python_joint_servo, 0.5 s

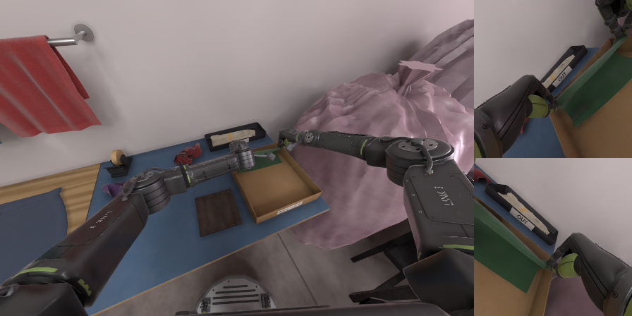R joints 85 36 -119 57 127 -7 -27, 702 -260 883, 30 8 -95, 87 39 30, 0, tips 8 43 123, 17 47 124, 6 45 62, -10 43 56, -22 42 51. L joints 64 2 -83 68 10 -71 77, 626 -50 885, 29 7 -95, -96 -1 -29, 0, tips 10 -43 124, 17 -50 125, 6 -45 63, -10 -43 56, -22 -42 51. Torso joints 454. Base. Head -3 46. Camera 106 -7 1423, 69 -3 -72, -5 -100 0
right.servo_j([1.476, 0.633, -2.068, 1.000, 2.212, -0.117, -0.473])
right.gripper.move(0.000)
right.move_thumb(0.008, 0.043, 0.123)
right.move_index(0.017, 0.047, 0.124)
right.move_middle(0.006, 0.045, 0.062)
right.move_ring(-0.010, 0.043, 0.056)
right.move_little(-0.022, 0.042, 0.051)
left.servo_j([1.118, 0.033, -1.449, 1.181, 0.176, -1.234, 1.344])
left.gripper.move(0.000)
left.move_thumb(0.010, -0.043, 0.124)
left.move_index(0.017, -0.050, 0.125)
left.move_middle(0.006, -0.045, 0.063)
left.move_ring(-0.010, -0.043, 0.056)
left.move_little(-0.022, -0.042, 0.051)
torso.move(0.454)
base.move(0.000, 0.000, 0.000)
head.move(-0.051, 0.804)

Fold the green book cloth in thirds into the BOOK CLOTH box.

right.servo_j([1.645, 0.639, -2.172, 1.057, 2.179, -0.213, -0.346])
right.move_thumb(0.017, 0.062, 0.115)
right.move_index(0.020, 0.030, 0.116)
right.move_little(-0.021, 0.042, 0.051)
left.servo_j([1.206, 0.020, -1.387, 1.211, 0.289, -1.363, 1.296])
left.move_thumb(0.017, -0.065, 0.116)
left.move_index(0.021, -0.030, 0.116)
left.move_ring(-0.011, -0.043, 0.056)
left.move_little(-0.022, -0.042, 0.050)
torso.move(0.453)
head.move(-0.052, 0.804)
